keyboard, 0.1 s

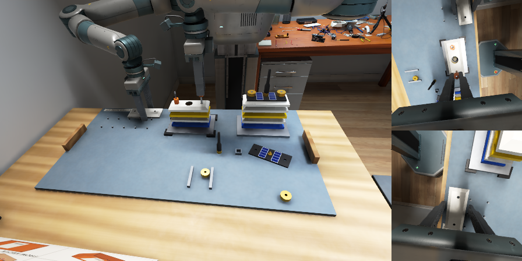R -242 462 690, 0 100 0, -14 0 -99, 73. L -12 323 588, 0 100 0, 15 0 99, 15. Base. Camera 1344, -6 64 76, 100 9 0

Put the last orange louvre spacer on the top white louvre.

L> f6 x6
